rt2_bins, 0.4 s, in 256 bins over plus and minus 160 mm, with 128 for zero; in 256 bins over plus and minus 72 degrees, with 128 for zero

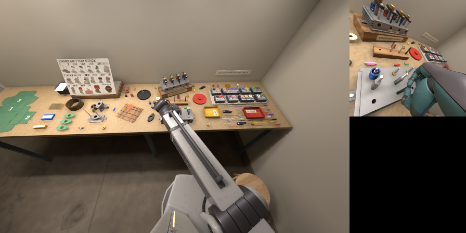R 518 392 950, -3 1 -100, 91 -41 -3, 0, tips 18 38 103, 19 56 103, 7 33 70, -7 29 64, -17 31 57. Base. Camera 21 197 1678, 54 19 -82, 34 -94 0

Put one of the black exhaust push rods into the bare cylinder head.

0 128 128 121 128 128 128 255 128 128 128 128 128 128 128 128 128 128 128 128 128 128 128 128 128 128
